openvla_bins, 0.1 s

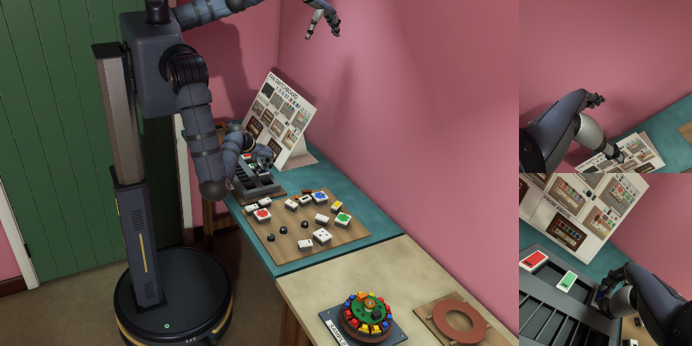R 11 -20 1729, 4 80 60, 91 -28 31, 12, tips 15 34 124, 23 61 125, 6 61 125, -10 40 66, -21 39 59. L 222 -485 1552, -3 82 57, -91 21 -35, 96, tips 15 12 123, 21 -106 124, 4 -106 125, -13 -107 122, -28 -104 102. Base. Camera 1853, 3 -82 -57

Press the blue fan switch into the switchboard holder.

128 128 128 128 128 128 42 128 128 128 128 128 128 128 128 128 128 128 128 128 128 128 128 128 128 128 128 128 255 128 128 128 128 128 128 128 128 128 128 128 128 128 128 128 128 128 128
